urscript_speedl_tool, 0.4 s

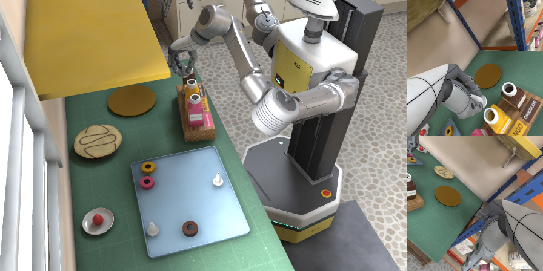R -106 751 1462, 0 100 0, -90 0 -44, 104, tips 9 -10 133, 25 112 135, 7 113 135, -11 113 131. L -73 778 1091, 0 100 -1, 98 0 -22, 10, tips 16 -34 134, 25 -60 136, 7 -61 135, -11 -55 132. Base. Camera 1815, 0 71 70, 100 0 0

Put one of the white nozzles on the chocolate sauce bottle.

speedl(in_tool([0.000, 0.000, 0.000, 0.00, 0.00, 0.00]), a=5) # right
rq_move(0) # right
set_thumb([0.000, 0.000, 0.000]) # right
set_index([0.000, 0.000, 0.000]) # right
set_middle([0.000, 0.000, 0.000]) # right
set_ring([0.000, 0.000, 0.000]) # right
speedl(in_tool([0.166, -0.003, 0.011, -0.01, 0.00, 0.30]), a=5) # left
rq_move(255) # left
set_thumb([0.000, 0.000, 0.000]) # left
set_index([0.000, 0.000, 0.000]) # left
set_middle([0.000, 0.000, 0.000]) # left
set_ring([0.000, 0.000, 0.000]) # left
set_base([0.000, 0.000, 0.000])
